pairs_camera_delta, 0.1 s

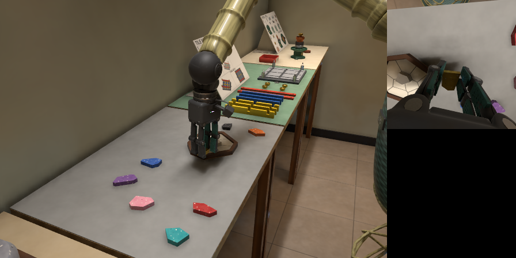R 31 52 947, 0 91 41, -73 29 -62, 36. Camera 517, -1 -91 -42

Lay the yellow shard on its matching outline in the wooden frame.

position x=+15 y=-19 z=+38 rotation rx=+0.3 ry=+15.2 rz=+6.4 grip=-5
